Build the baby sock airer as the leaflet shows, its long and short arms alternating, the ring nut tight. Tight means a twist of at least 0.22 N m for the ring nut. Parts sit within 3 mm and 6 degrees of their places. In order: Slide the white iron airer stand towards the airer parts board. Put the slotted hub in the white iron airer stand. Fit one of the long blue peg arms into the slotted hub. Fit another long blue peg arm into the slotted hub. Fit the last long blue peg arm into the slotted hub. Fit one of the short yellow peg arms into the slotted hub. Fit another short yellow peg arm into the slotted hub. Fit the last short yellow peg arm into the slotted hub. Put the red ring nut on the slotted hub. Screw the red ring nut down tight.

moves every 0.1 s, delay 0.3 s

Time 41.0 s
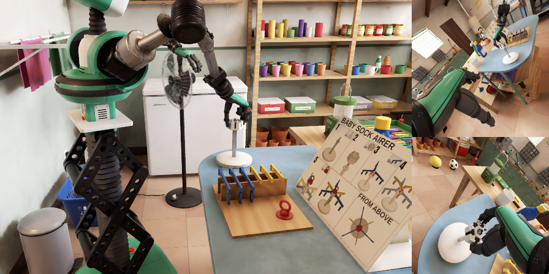C521 R527604566499600502587500549055t516510625i524580626m506580626r490543556l478542551e486506486 L473571677520597484425526561096t515512623i521394624m504394625r487393622l472396602e370556684

Rr500499503l501498503
R500496500t500505500i500496500m500493500r500498507l501499505
R500487500t500511500i500490500m500488500
R504478495500501500500i500490500m500488500e488485496
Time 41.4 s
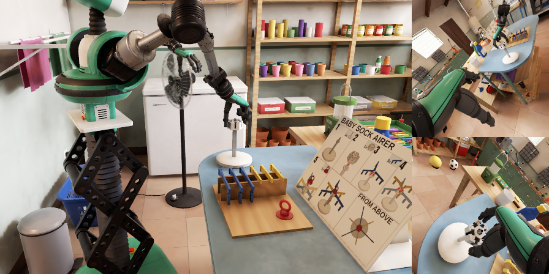C521 R527604566499600502587500549074t515502625i524590626m506590626r490542560l478540555e486506486 L473571677520597484425526561096t515512623i521394624m504394625r487393622l472396602e370556684

R513473483501503500500t500510499i500490499m500488499e482483489
R522473469501505499500t500509500i500488500m500487500e478487481
R529476457502507498500t500510500i500488500m500487500e476492476
R529483448502508498500t500510500i500488500m500494500e475495476
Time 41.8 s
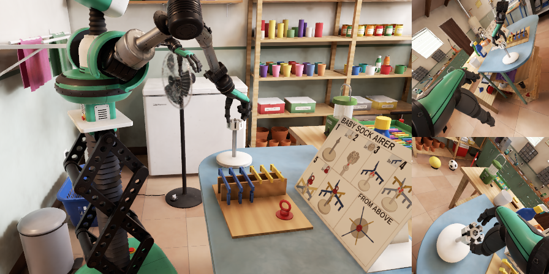C521 R528598564499600502588499548053t515512625i524581626m506578626r490540566l479539559e484503485 L473571677520597484425526561096t515512623i521394624m504394625r487393622l472396602e371556684

R523489441501510498500t500511500i500494500m500495500e472496475
R512496438501510498500t500504500i500499500m500498500e469495476
R500507438501510498500t501506498i500495499m500494498r500500499e469498477
R491518441501510498500t500503500i500497500m500499500r500499500
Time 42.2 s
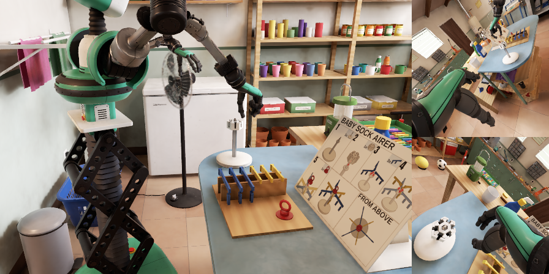C521 R539589546502600505592496539027t515524625i524566626m506565626r490540566l479539559e474499476 L473571676520597484425526561096t515512623i521394624m504394625r487393622l472396602e370556684

R484530448500509498500t500505499i500497499m500497499r500499500
R479539456500507498500t500498500i500501500m500501500r500500501
R477544462500506498500t500501500i500499500
R478544469500505499500t500507498i499496499m500497499r500501498l500500499
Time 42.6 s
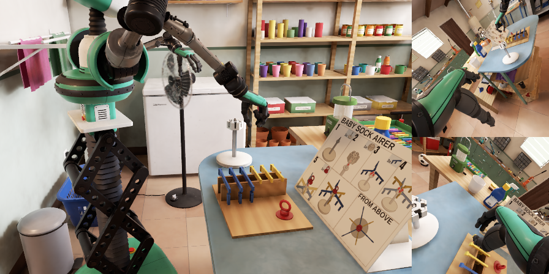C521 R539593521506600507596492526016t515530624i524562625m506561625r490540566l479539559e462499466 L473571677520597484425526561096t515512623i521394624m504394625r487393622l472396602e371557684

R483543478500503500500t501514496i499493498m500494498r500500497l500500497
R489538487500502500500t500498501i500501501m500501501r500500501l500500501
R495529495t500494502i501504501r500500502l500500501
R499519498
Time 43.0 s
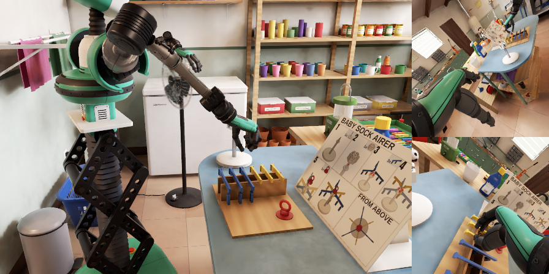C521 R531610507509599507598490518010t515535623i523559624m506559624r490540565l478539559e454510456 L473571676520597484425526561096t515512623i521394624m504394625r487393622l472396602e371557684

R500509500m500502500
hold
hold
Rl501500501
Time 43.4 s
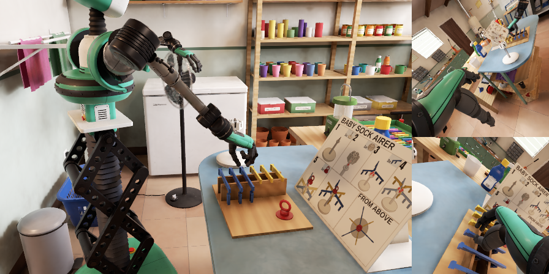C521 R529621505509599508598490517015t515532624i524561625m506562625r490540566l478539559e455519453 L473571677520597484425526561096t515512623i521394624m504394625r487393622l472396602e371557684

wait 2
R500505500
R500510501
R500514501
R500514501
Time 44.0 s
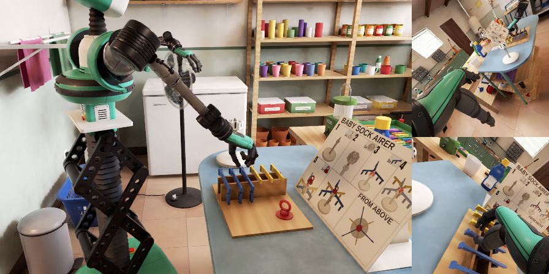C521 R529621505509599507598490517015t515532624i524562625m506562625r490540566l479539560e455519453 L473571677520597484425526561096t515512623i521394624m504394625r487393622l472396602e371556684

R500511498
R501506497
R500502496
hold
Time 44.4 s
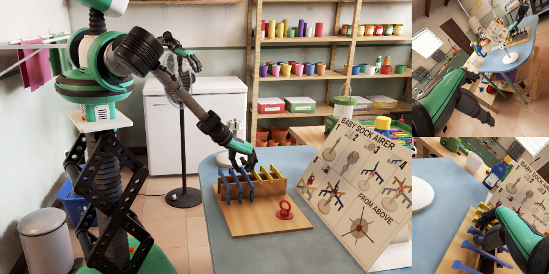C521 R529627505509599507598490517015t515532624i524562625m506562625r490540566l479539560e457523453 L473571677520597484425526561096t515512623i521394624m504394625r487393622l472396602e371557684

R500499499
hold
Rm500499500
R500500499t500503500i500496500m500495500
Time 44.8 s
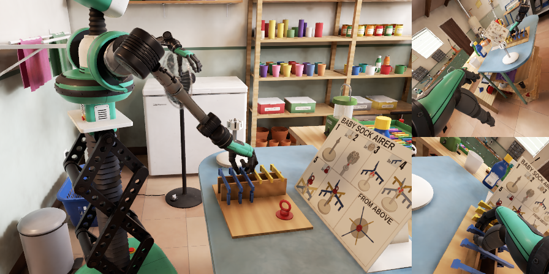C521 R529628504509599507598490517016t515532624i524562625m506563625r490540566l479539560e458524453 L473571677520597484425526561096t515512623i521394624m504394625r487393622l472396602e371557684

R500500498
Rt500503500i500496500m500495500
Rt499503501i500496501m500495500
Rt499503500i500496500m500494499
Rt500504500i500494500m500494500
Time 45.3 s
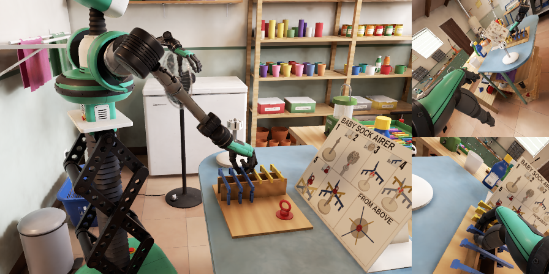C521 R529628504509599507598490517010t516534624i524558625m507559626r490540566l479539560e458524453 L473571677520597484425526561096t515512623i521394624m504394625r487393622l472396602e371557684

Rt500505500i500495500m499494500
Rt500504499i499497499m499498499r500500499l500500499
Rt501509497i498496498m499496497r500500497l500500498
Rt502514494i498494496m499494495l500500497
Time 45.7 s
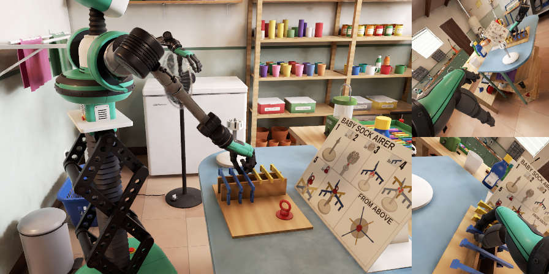C521 R529628504509599507598490517003t515536625i525555626m507555626r490540566l479539560e457524453 L473571677520597484425526561096t515512623i521394624m504394625r487393622l472396602e371557684

R500500499t502513495r500500497
R500491499t501513496i498492497m499492497r500500497l501500498
R500479499r500500497l501501498
R500463500t501511497i498493498m500493498r500500497l501501498
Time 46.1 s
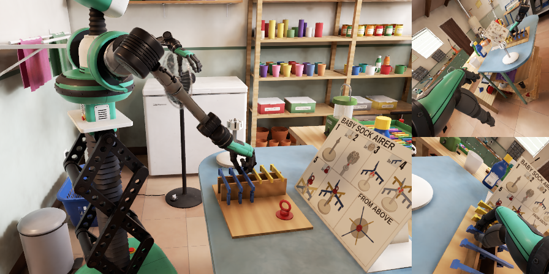C521 R529628504509599507598490517001t515538624i524554625m506555625r490540564l479539557e457524453 L473571677520597484425526561096t515512623i521394624m504394625r487393622l472396602e371557684

R501451501t501510497i499495498m500495497r500500497l500500498
R504443509500504500500l500500498
R509442520500510500500t502512496i499494498m499494497r500501497l500500498
R515449536500518500500t502513495i499493498l500501498e512484512
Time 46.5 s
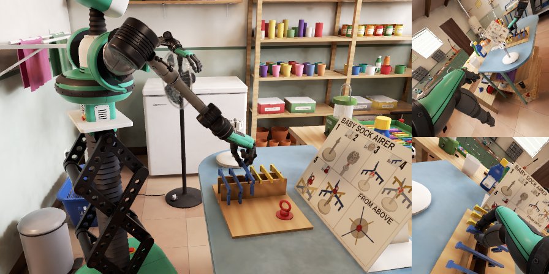C521 R529618503509599507598490517002t514537625i523554626m506554626r490540560l479540555e454518453 L473571676520597484425526561096t515512623i521394624m504394625r487393622l472396602e371557684

R519460548500525501500t502514495e533516507
R514475545500524501500r499501499l500501499e539536502
R506487532500519501500i498493497m500493496l500501499
R501493523500514500500r500501499
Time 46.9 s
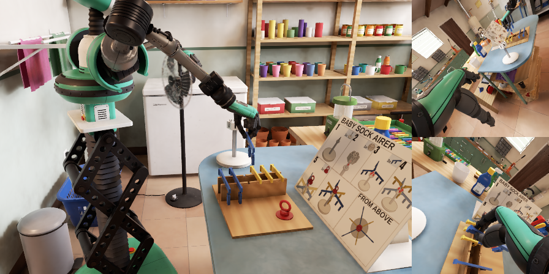C521 R534595513511599505599489499001t515538624i524554626m506554626r490541557l479541552e453505458 L473571677520597484425526561096t515512623i521394624m504394625r487393622l472396602e371556684

R499495521500513499500
R500495521499512499500
R500496519499513500500
R500497518500513500500
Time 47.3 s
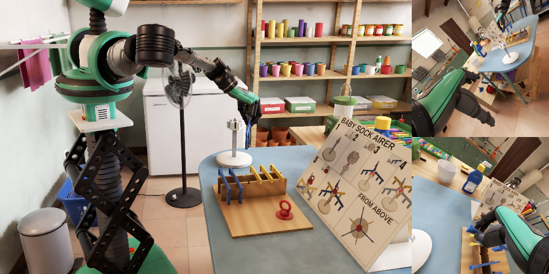C521 R536590526511599503596490473001t515538624i524553626m506554625r490542556l478542551e466520458 L474571677520597484425525561096t515512623i521394624m504394625r487393622l472396602e371556684

R498498517500511500500
R495498516499509500500
R494498514499508500500t501511497i498494498m499494498r499501500
R494498514499508500500t501510497m499495498e513516522
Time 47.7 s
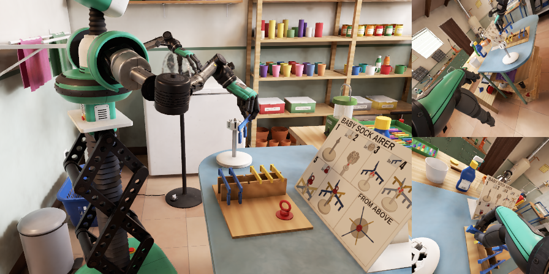C521 R536588534512599501589490456001t515538624i524553625m507554625r490542556l478542551e475551464 L473571676520597484425526561096t515512623i521394624m504394625r487393622l472396602e370556684

R494498516500508500500i499495498e517496517
R494498515500508500500e519477511
R494498513500508500500e519465509
R494498511500508500500t501512496i498494498m500494497e517462510
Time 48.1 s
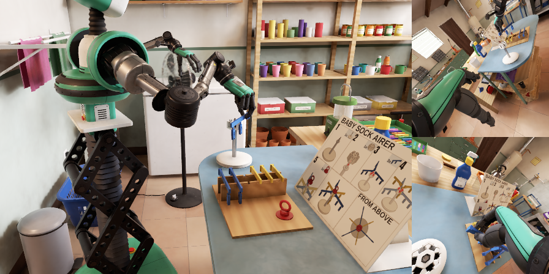C521 R534588540511599499583490446002t514537625i523553626m506554626r490543556l478542551e481563474 L473571677520597484425526561096t515512623i521394624m504394625r487393622l472396602e370556684

R494499511500508500500t501513496i498493498e516462512
R494498511500509500500t502514495m500493496e515462515
R490497513500511501500e515460520
R485494516500513501500e515457527
